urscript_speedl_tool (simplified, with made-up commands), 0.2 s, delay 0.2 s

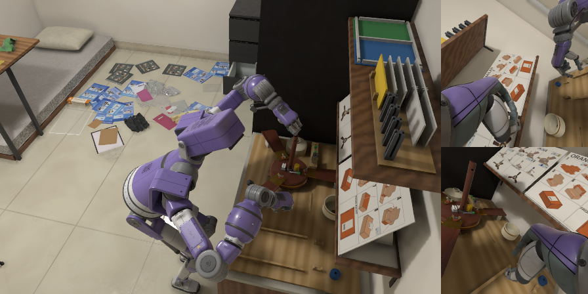R 233 1182 824, 10 99 9, 94 -12 32, 16, tips 15 25 124, 15 68 125, 6 44 74, -10 40 66. L 295 983 1056, 52 85 -10, -38 33 86, 0, tips 17 -39 106, 19 -51 108, 7 -44 69, -10 -41 61. Base. Camera 2181, -1 71 71, 100 1 0

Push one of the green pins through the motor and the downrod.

right: speedl(in_tool([0.087, 0.085, 0.051, 0.07, 0.05, -0.18]), a=5)
right: rq_move(213)
right: set_thumb([0.000, 0.000, 0.000])
right: set_index([0.000, 0.000, 0.000])
right: set_middle([0.000, 0.000, 0.000])
right: set_ring([0.000, 0.000, 0.000])
left: speedl(in_tool([-0.041, 0.000, -0.097, 0.51, 0.45, -0.17]), a=5)
left: rq_move(255)
left: set_thumb([0.000, 0.000, 0.000])
left: set_index([0.000, 0.000, 0.000])
left: set_middle([0.000, 0.000, 0.000])
left: set_ring([0.000, 0.000, 0.000])
set_base([0.000, 0.000, 0.00])
